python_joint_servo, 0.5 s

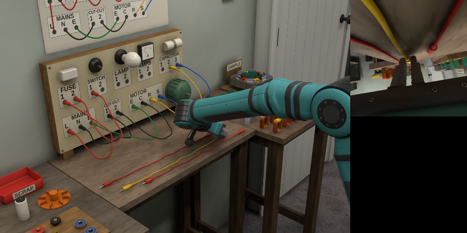R joints 27 18 95 -57 73 108, 665 -502 21, -32 -74 -60, 92 -39 0, 10. Base. Camera 294 852 723, 34 -84 -41, -93 -37 -3
arm.servo_j([0.463, 0.322, 1.666, -0.990, 1.283, 1.882])
arm.gripper.move(0.010)
base.move(0.000, 0.000, 0.000)

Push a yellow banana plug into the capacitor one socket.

arm.servo_j([0.433, 0.257, 1.606, -1.123, 1.281, 1.450])
arm.gripper.move(0.000)
